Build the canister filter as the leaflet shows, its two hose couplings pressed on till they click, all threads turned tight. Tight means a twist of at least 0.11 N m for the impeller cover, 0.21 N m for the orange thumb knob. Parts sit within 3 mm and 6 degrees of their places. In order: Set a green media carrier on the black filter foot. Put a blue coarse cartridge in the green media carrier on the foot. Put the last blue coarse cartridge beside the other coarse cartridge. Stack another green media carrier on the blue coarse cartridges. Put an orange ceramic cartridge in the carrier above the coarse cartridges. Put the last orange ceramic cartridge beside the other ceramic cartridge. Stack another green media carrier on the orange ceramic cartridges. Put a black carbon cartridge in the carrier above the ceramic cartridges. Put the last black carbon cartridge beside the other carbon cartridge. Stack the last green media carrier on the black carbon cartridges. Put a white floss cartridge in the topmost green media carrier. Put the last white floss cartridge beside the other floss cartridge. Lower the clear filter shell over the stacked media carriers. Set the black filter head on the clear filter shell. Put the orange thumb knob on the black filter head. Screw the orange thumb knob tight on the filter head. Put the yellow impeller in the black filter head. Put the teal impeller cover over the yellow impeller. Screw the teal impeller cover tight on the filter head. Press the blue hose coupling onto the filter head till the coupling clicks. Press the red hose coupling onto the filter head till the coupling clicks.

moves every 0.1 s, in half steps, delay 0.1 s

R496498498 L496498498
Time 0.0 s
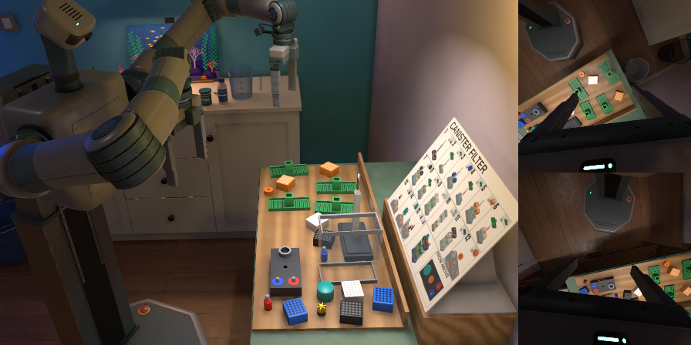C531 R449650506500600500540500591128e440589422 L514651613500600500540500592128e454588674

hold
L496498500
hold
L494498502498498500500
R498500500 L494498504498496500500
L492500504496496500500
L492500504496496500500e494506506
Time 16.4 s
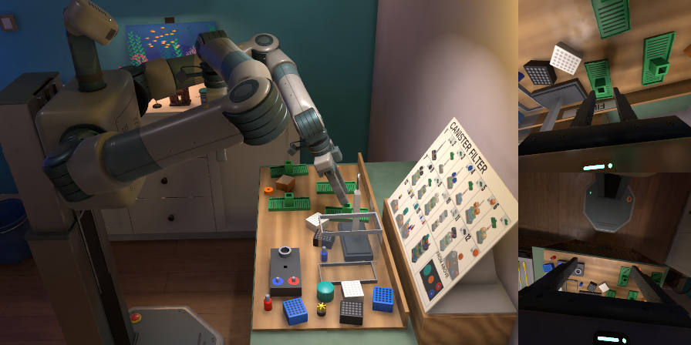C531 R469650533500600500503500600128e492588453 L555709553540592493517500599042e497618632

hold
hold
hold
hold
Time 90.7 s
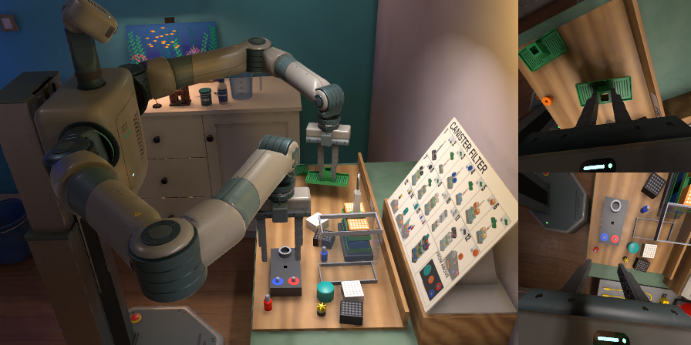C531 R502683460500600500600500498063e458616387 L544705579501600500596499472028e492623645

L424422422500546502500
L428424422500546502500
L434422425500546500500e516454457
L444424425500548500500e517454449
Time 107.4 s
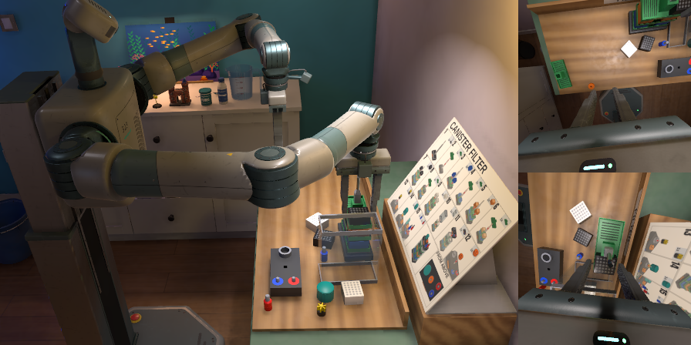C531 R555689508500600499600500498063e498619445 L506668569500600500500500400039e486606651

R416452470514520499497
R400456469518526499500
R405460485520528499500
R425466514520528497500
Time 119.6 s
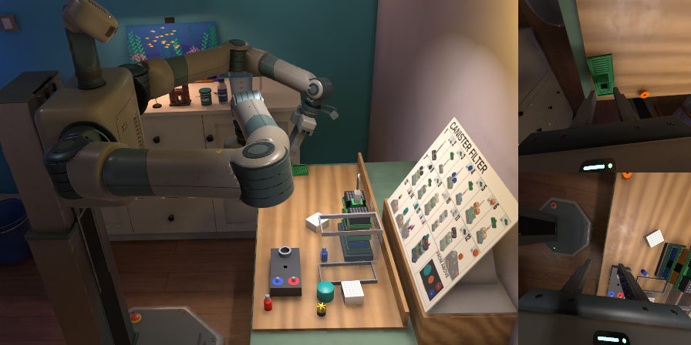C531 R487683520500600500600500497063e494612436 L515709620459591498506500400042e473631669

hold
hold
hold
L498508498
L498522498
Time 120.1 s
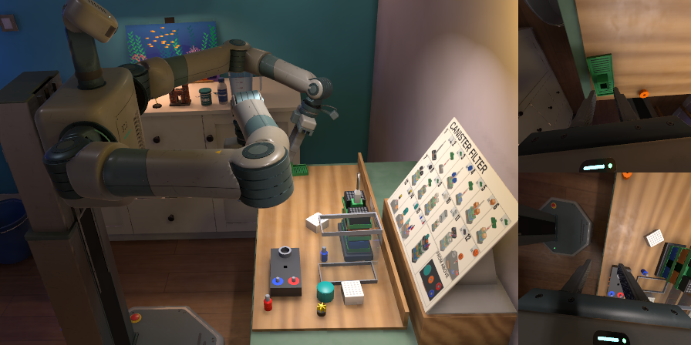C531 R487683520500600500600500497063e494612436 L515709619459591498506500400042e473631669

L498538498
L498548498
L498546498e507520490
L498536498e506514492
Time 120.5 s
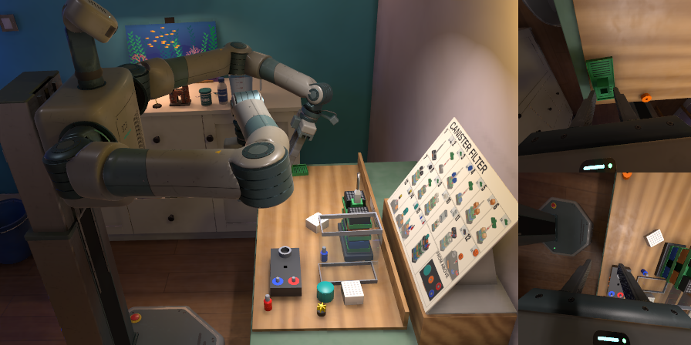C531 R487683520500600500600500497063e494612436 L515715619459591498506500400042e474634668

L498520498e508506492
R498500498
hold
L498498498500500500485
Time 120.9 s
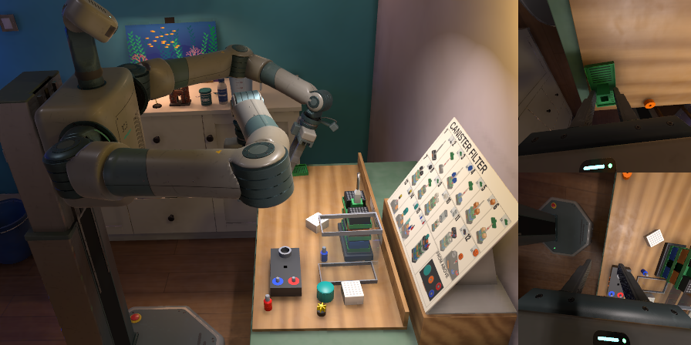C531 R487683520500600500600500497063e494612436 L515720619459591498506500400042e474636667

hold
hold
L498498498500500500497
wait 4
L498484498
L500468494500498500500
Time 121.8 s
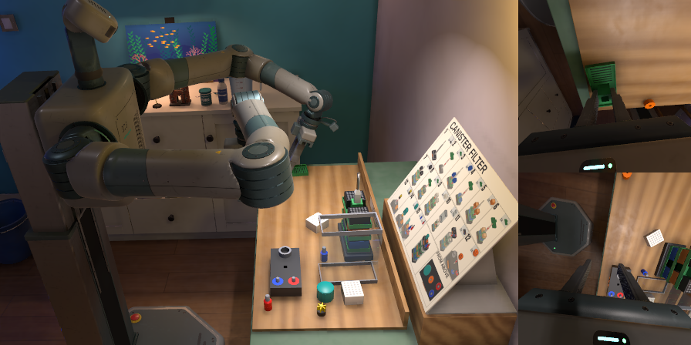C531 R487683520500600500600500497063e494612436 L515720619459591498506500400028e474636667

L505448474500490500500
L512436451500480500500
L518428425500468500500
L525428407500460500500
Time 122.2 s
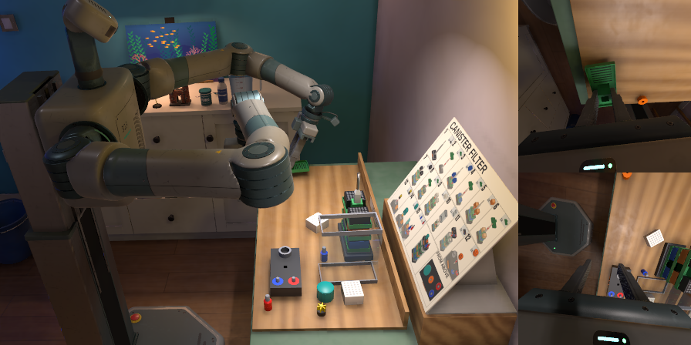C531 R487683520500600500600500497063e494612436 L516713616459591495511500401028e475633667

L527430396500456500500e532474464
L528430392500454500500e538470458
Re500498500 L528430392500454500500
L528432392500454500500
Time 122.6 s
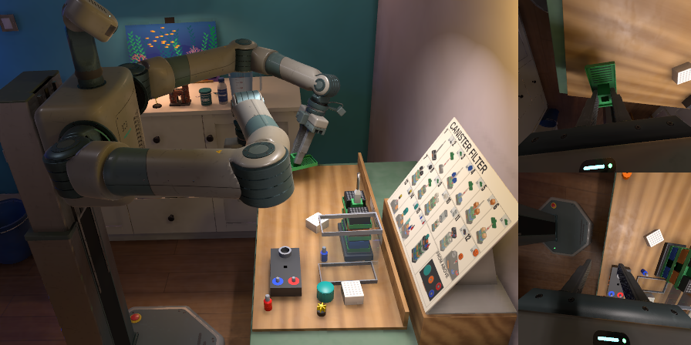C531 R487683520500600500600500497063e494612436 L521701599462591486535500406028e480628662

L529430394500454500500
L531432394500454500500
L531430394498454500500
L531430394498452500500
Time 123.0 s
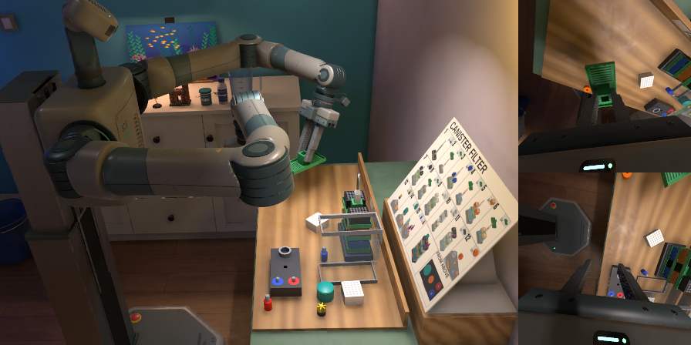C531 R487683520500600500600500497063e494611436 L526689581467591476560501420028e485623655

L531430394500452500500e529464448
L531432394500454500500e529458444
L531430394500454498500
L531430394500454498500
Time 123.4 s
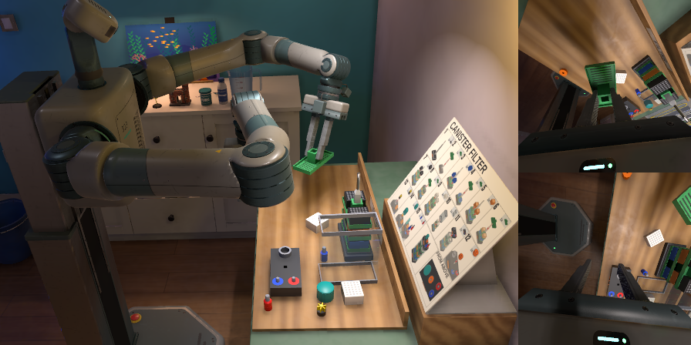C531 R487683520500600500600500497063e494612436 L532678563475591468580501440028e490617646

L531430396500454498500
L531432396498454500500e523456437
L531432398498454500500
L531434400498454500500
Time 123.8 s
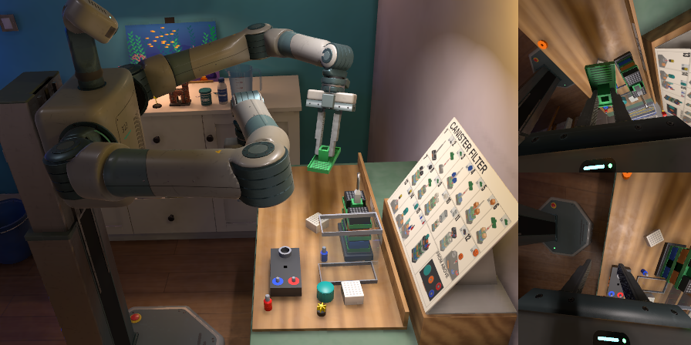C531 R487683520500600500600500497063e494611436 L538666545485592462593500464028e495609636

L527442408500458500500
L524454421500464498500
L519474441500472498500e510476451
L512494459500482498500e506488466
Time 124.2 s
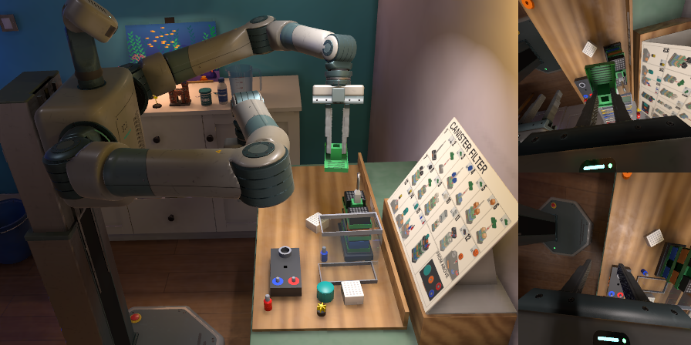C531 R487683520500600500600500497063e494611436 L543656528495591460599501489028e498602625

L505506480498490500500
L500512492
L498508498
hold
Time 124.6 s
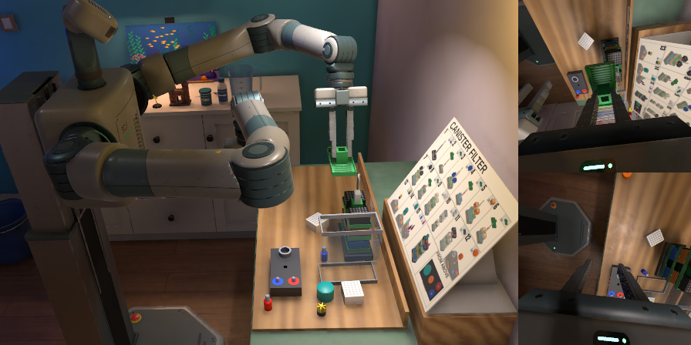C531 R487683520500600500600500497063e494611436 L545656523499591459600500498028e498600621

hold
L498498500
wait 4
L496498502
hold
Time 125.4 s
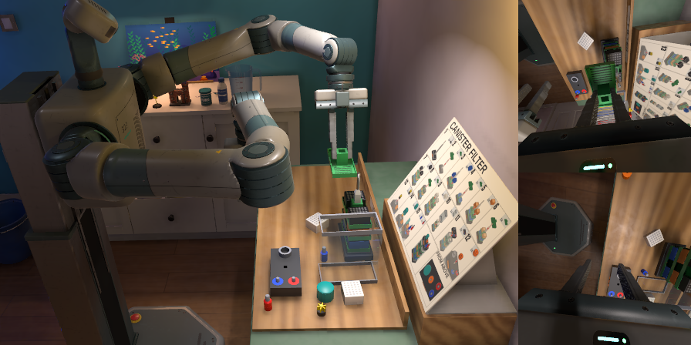C531 R487683520500600500600500497063e494611436 L545657523499591459600500498028e498601621

hold
hold
L508500494
L517500487
L533502478
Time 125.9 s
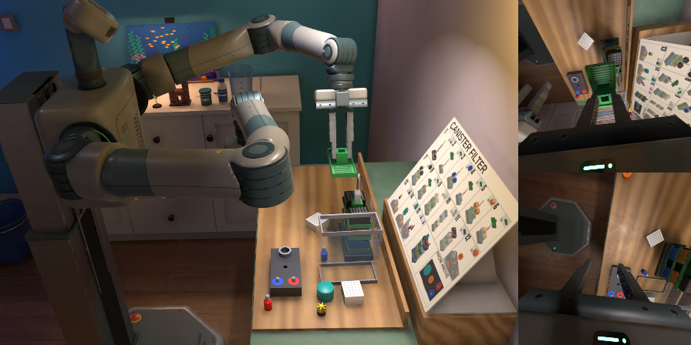C531 R487683520500600500600500497063e494611436 L546657523499591459600500498028e498601621

L545504474500498498500
L545510474
L537518478
L521534487e511524471
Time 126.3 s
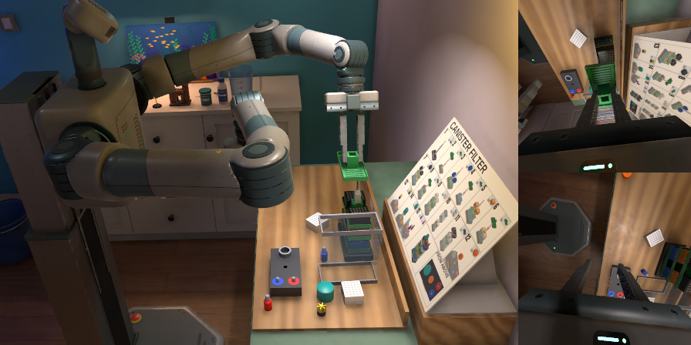C531 R487683520500600500600500497063e494611436 L553658519499591459600500498028e501603614

L510550493e507528488
L502560500e508534496
L498564500e506538500
L498554502e508534496
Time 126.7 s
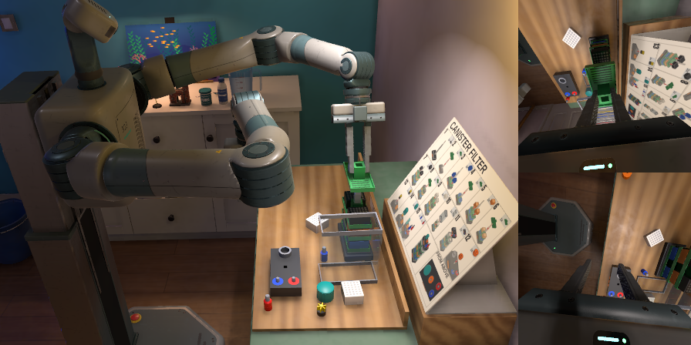C531 R487683520500600500600500497063e494611436 L556666517499591459600500498028e502607611

L498544500e504528498
L496536500
L496534500
L496536500
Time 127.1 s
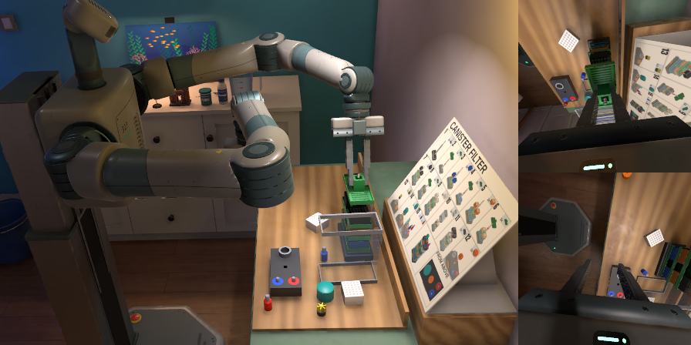C531 R487683520500600500600500497063e494611436 L556675517500591459600500498028e503611611

L498538500
L498532500
L498524500
L496514500
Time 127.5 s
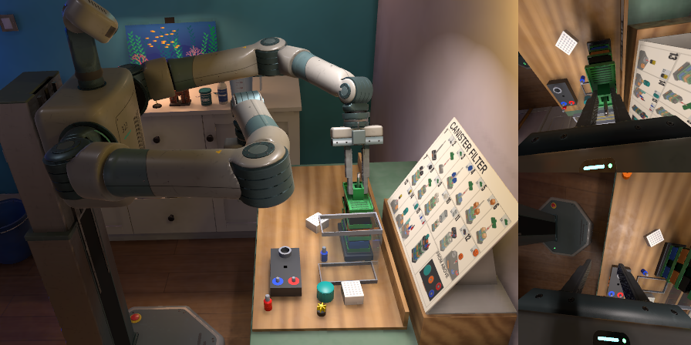C531 R487683520500600500600500497063e494611436 L556682517500591459600500499028e503616612

hold
hold
hold
L498500500500500500511
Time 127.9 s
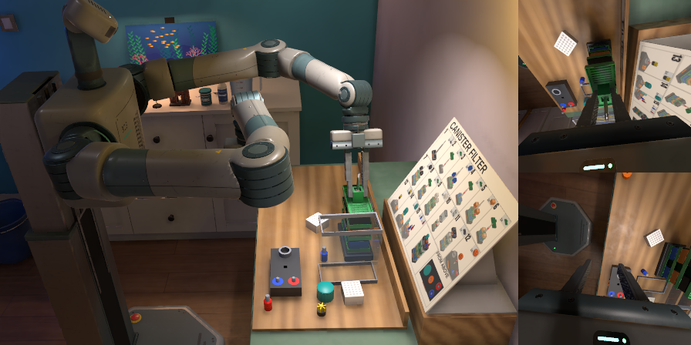C531 R487683520500600500600500497063e494611436 L556683517500591459600500499028e503617612

hold
hold
hold
L496490500
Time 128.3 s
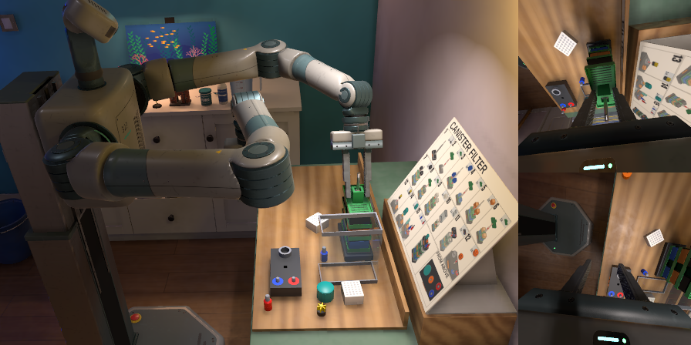C531 R487683520500600500600500497063e494611436 L556684517500591459600500499039e503617612

L496478500
L498460502e500480494
L498442502e498468494
L497440510502496500500
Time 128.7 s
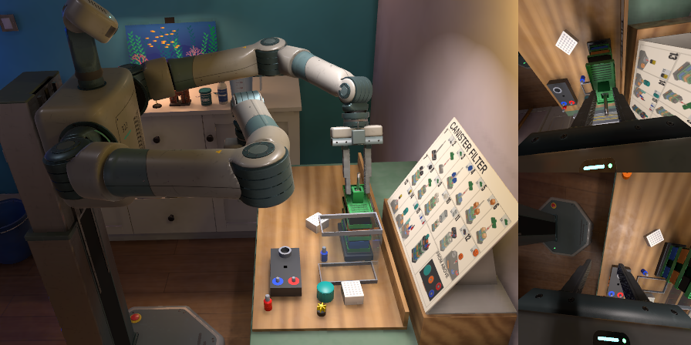C531 R487683520500600500600500497063e494611436 L556679517500591459600500499039e503615612

L495454522506492500500
L492484540510486501506
L493512558514478501500
L490540575518472503505
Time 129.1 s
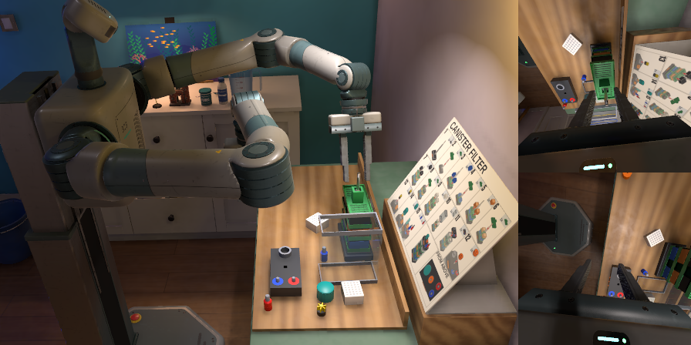C531 R487683520500600500600500497063e494611436 L555673522502593462600500504045e502609614

L488560587520466503500e490494539
L483572589522464505504
L476576581522464505500
L465576568522464507505
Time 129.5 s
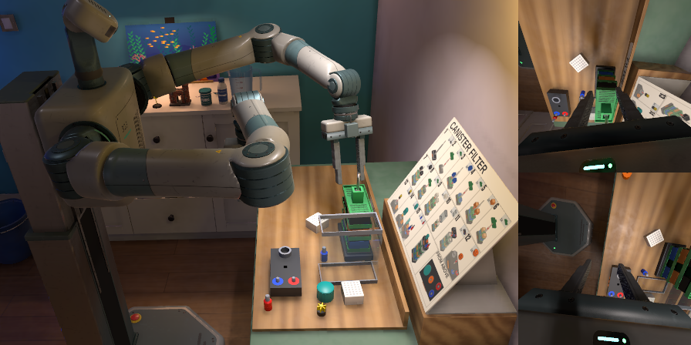C531 R487683520500600500600500497063e494611436 L553684536506597475597500524054e500607621

L455574550522462509500
L441570527522462509505e507502478
L426564500523462511500e510496459
L419558480521466511503
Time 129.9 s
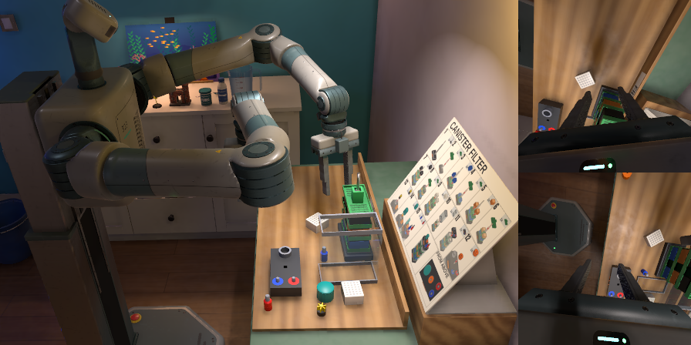C531 R487683520500600500600500497063e494611436 L545697544505599489589500546064e499608623

L422556472516470509500
L439550477512478507500
L461544486508486506500
L480530493
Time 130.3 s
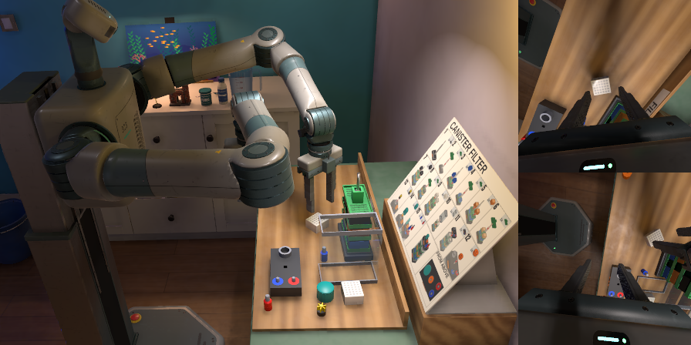C531 R487683520500600500600500497063e494611436 L533707540501600499580500560067e502608615

hold
hold
hold
hold
L498512500
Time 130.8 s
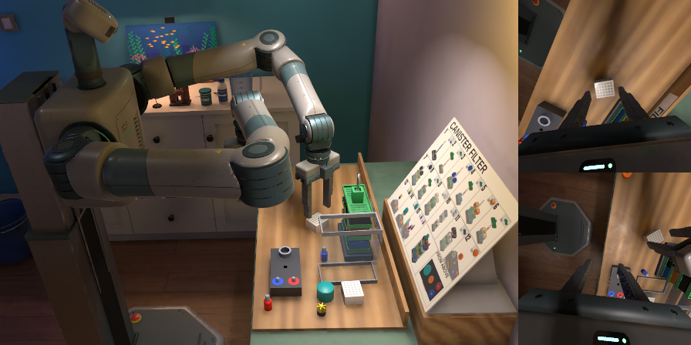C531 R487683520500600500600500497063e494611436 L532710539500600500579500562067e502611613

L498526500500498500500
L496544500
L496552500e505536490
L496548500e505532488
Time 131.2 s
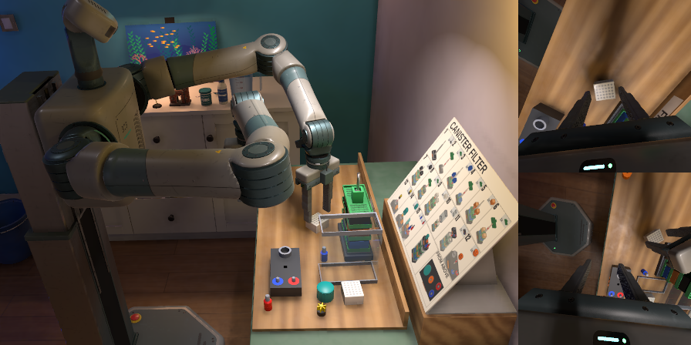C531 R487683520500600500600500497063e494611436 L532715539500600500578500562067e503613612

L498538500e504528492
L498522500e502518496
Le502508494
hold
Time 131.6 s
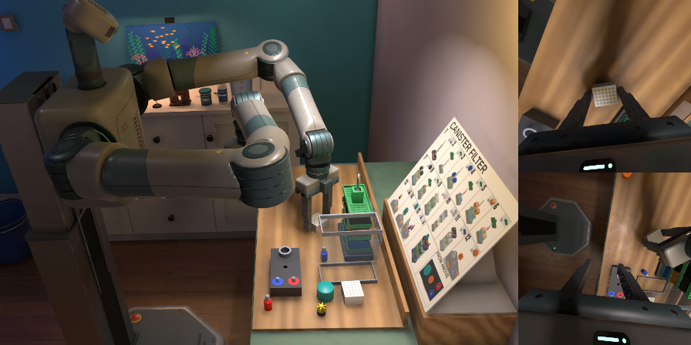C531 R487683520500600500600500497063e494611436 L532722539500600500578500562067e503618611

L498498500500500500484
hold
hold
hold
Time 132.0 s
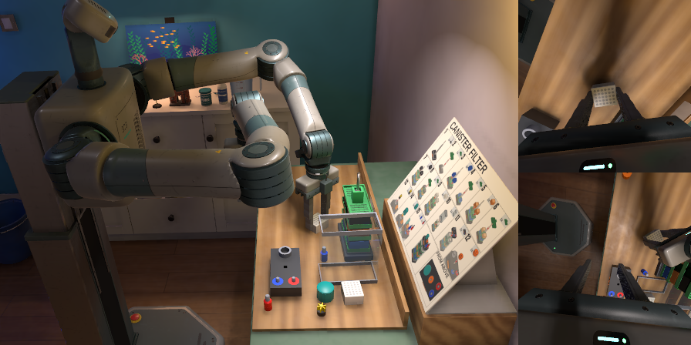C531 R487683520500600500600500497063e494611436 L532722539500600500578500562052e503617610

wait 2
L498484500
L502466502
L512440507500510500500
L523418513500520500500
L537400520500532500500
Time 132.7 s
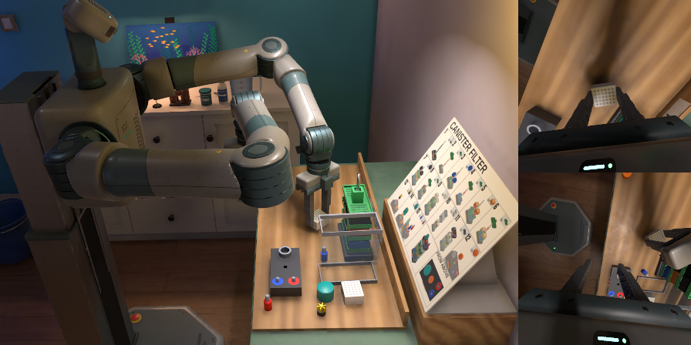C531 R487683520500600500600500497063e494611436 L532719539500600500579500562052e503615611

L547390526500538500500e489452519
L554384529500544500500e489452515
L556384529500546500500e489454511
L553384525500546500500e492464502
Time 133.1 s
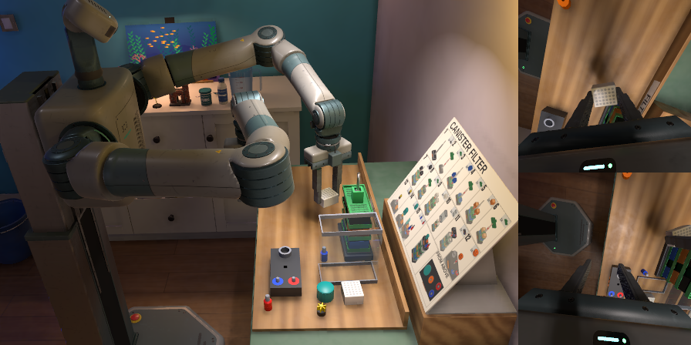C531 R487683520500600500600500497063e494611436 L540699544500600500590500543052e501607615

L555384521500546500500e494464492
L553386509500546500500e497466476
L550394493500544500500e500470460
L538416468500534498500
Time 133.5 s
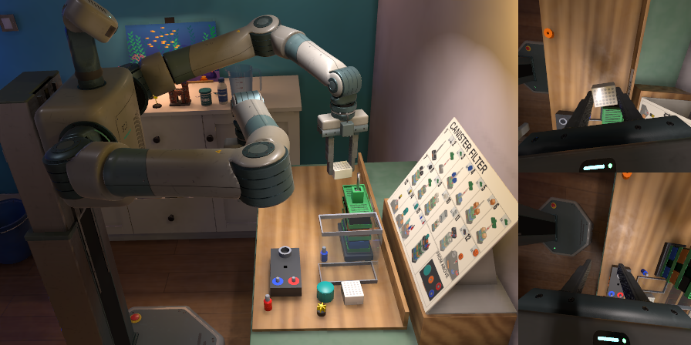C531 R487683520500600500600500497063e494611436 L550679548500600500599501516052e500599615

L525440445500524498500
L512472425
L504494418
L498512430502502500500
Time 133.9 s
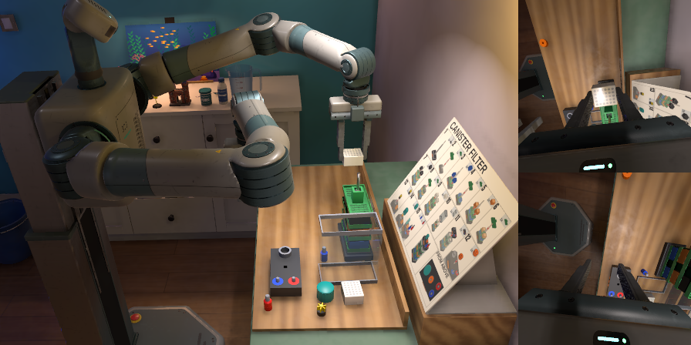C531 R487683520500600500600500497063e494611436 L556667540500600499600500499052e501596605

L498520452e505516448
L497522476e504512468
L498518492
hold
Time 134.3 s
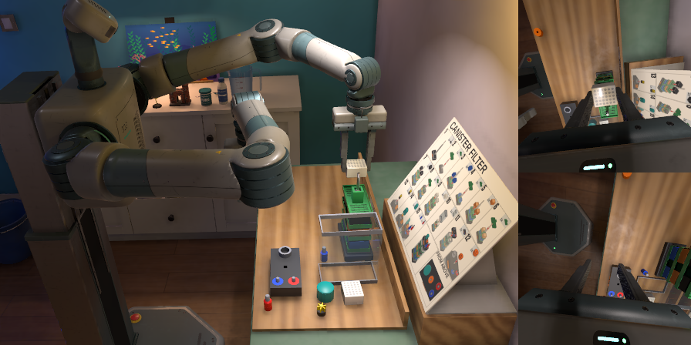C531 R487683520500600500600500497063e494611436 L556671530499600501600501498052e502598595

hold
hold
hold
L498508498
L498518498
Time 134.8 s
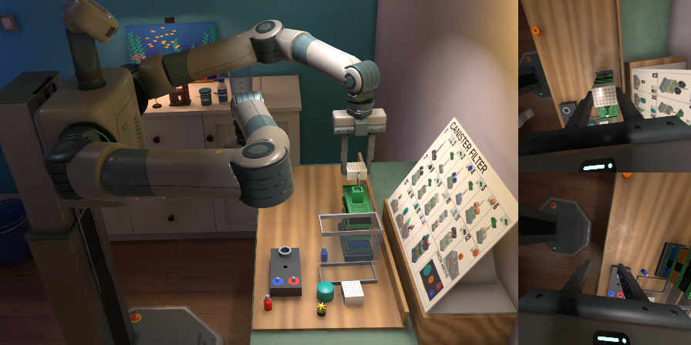C531 R487683520500600500600500497063e494611436 L556672529500600500600500498052e502599595

L498530496
L498536496
L496538496
L496534496
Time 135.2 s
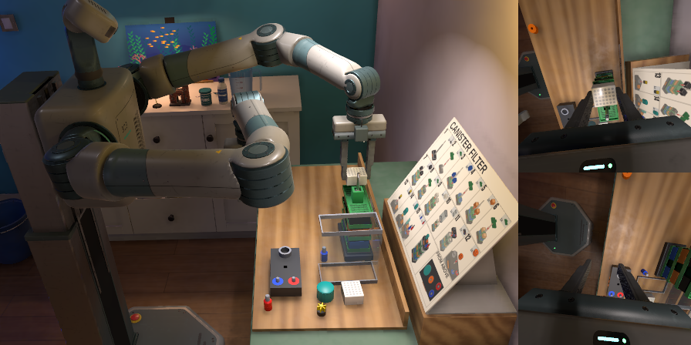C531 R487683520500600500600500497063e494611436 L556676529500600500600500498052e503602594

L496528496
L498522498
L498518500
L498514502
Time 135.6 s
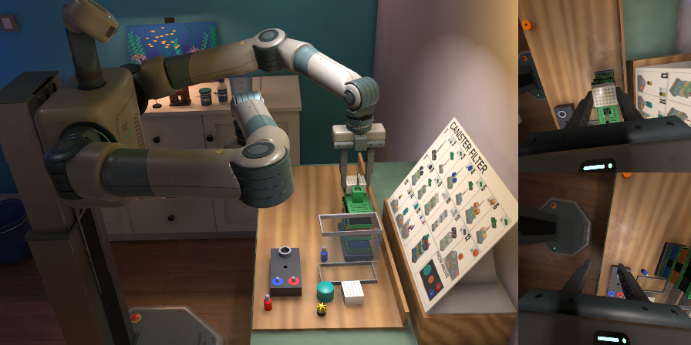C531 R487683520500600500600500497063e494611436 L556682528500600500600500498052e503605594

L496510502
hold
hold
L498500500500500500511
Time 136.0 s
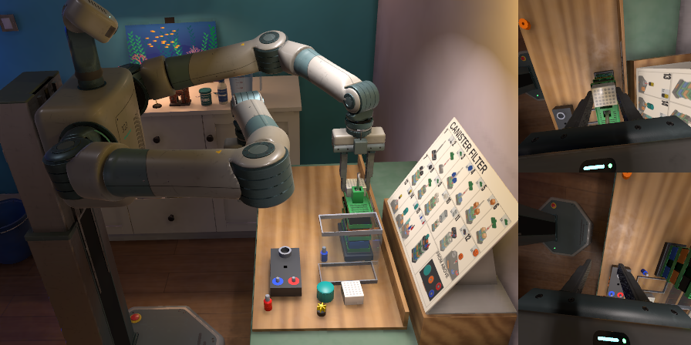C531 R487683520500600500600500497063e494611436 L556684528500600500600500498052e503606594

hold
hold
hold
R496498498 L496496502
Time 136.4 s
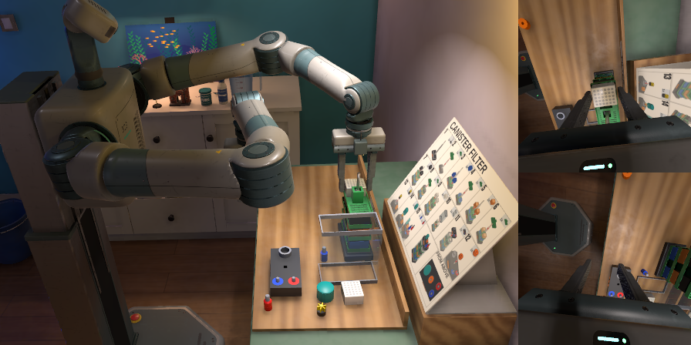C531 R487683520500600500600500497063e494611436 L556685528500600500600500498063e503606594

R495500486 L496484502
R492502468 L496470502e498486494
R487508443500498500500 L496452504e494474498
R484512417 L492442508
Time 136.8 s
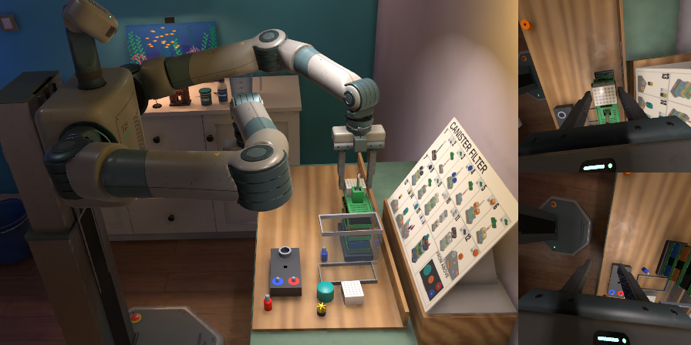C531 R486684516500600500600500497063e493612433 L556682528500600500600500498063e503605594

R482518393 L479448525
R486520377e430520379 L466464546
R495524370500498500500e415522372 L452476571
R509524371 L439482589
